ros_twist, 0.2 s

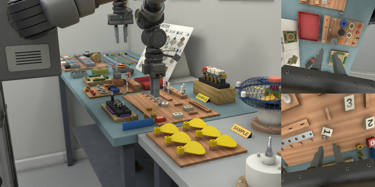R 478 -20 916, 0 0 -100, -1 -100 0, 27. L 450 351 1074, 0 0 -100, -100 0 0, 27. Base. Camera 69 -1175 1274, 28 92 -28, 95 -30 -3

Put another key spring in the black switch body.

right_twist: {linear: {x: 0.033, y: 0.023, z: -0.014}, angular: {x: -0.01, y: 0.00, z: -0.04}}
right_gripper: {position: 0.021}
left_twist: {linear: {x: 0.000, y: 0.000, z: 0.000}, angular: {x: 0.00, y: 0.00, z: 0.00}}
left_gripper: {position: 0.027}
cmd_vel: {linear: {x: 0.000, y: 0.000}, angular: {z: 0.00}}
